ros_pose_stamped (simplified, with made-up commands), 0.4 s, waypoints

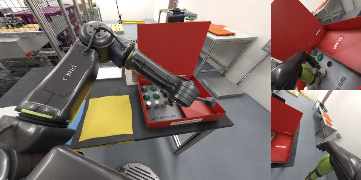R 454 -366 434, 0 0 -100, 100 0 0, 96, tips 15 -12 123, 21 106 124, 4 106 125, -13 107 122, -28 104 102. L 454 -22 81, 9 14 -99, -99 -9 -10, 11, tips 16 -28 124, 24 -50 124, 5 -59 126, -10 -43 56, -22 -42 51. Base. Head 20 46. Camera 98 25 484, 65 24 -72, 34 -94 0
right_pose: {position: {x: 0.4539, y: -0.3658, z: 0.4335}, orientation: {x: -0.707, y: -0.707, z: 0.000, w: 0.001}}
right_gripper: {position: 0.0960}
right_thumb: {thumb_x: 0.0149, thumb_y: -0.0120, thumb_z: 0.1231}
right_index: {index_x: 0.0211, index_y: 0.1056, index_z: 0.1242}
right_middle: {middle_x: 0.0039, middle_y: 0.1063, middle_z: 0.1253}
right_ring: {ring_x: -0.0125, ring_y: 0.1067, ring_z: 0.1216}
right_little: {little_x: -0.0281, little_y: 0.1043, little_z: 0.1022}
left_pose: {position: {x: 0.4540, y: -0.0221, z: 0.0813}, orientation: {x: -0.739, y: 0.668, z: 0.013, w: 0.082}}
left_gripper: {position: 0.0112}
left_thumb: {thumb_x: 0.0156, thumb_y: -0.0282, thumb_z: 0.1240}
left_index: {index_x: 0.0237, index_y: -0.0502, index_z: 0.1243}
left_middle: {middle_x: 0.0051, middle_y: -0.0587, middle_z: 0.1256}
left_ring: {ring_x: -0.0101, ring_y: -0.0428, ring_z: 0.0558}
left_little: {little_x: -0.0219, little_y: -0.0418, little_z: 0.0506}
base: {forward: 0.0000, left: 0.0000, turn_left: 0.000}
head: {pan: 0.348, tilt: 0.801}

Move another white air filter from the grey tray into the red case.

right_pose: {position: {x: 0.4540, y: -0.3661, z: 0.4334}, orientation: {x: -0.708, y: -0.707, z: 0.000, w: 0.001}}
left_pose: {position: {x: 0.4542, y: -0.0199, z: 0.0810}, orientation: {x: -0.739, y: 0.668, z: 0.013, w: 0.083}}
left_gripper: {position: 0.0000}
left_thumb: {thumb_x: 0.0146, thumb_y: -0.0415, thumb_z: 0.1202}
left_index: {index_x: 0.0232, index_y: -0.0484, index_z: 0.1236}
left_middle: {middle_x: 0.0051, middle_y: -0.0477, middle_z: 0.1205}
left_ring: {ring_x: -0.0102, ring_y: -0.0430, ring_z: 0.0556}
left_little: {little_x: -0.0215, little_y: -0.0418, little_z: 0.0505}
base: {forward: 0.0002, left: 0.0000, turn_left: 0.000}
head: {pan: 0.346, tilt: 0.801}
